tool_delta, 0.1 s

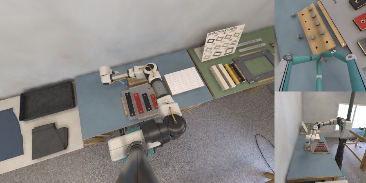R -119 1062 538, 46 86 21, -54 46 -71, 9, tips 0 -6 196, 12 3 198, -13 4 198. Base. Camera 1133, 0 93 36, 100 0 0

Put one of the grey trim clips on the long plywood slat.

R565519505527514521491t500506497i478495492m522494492 B500500500
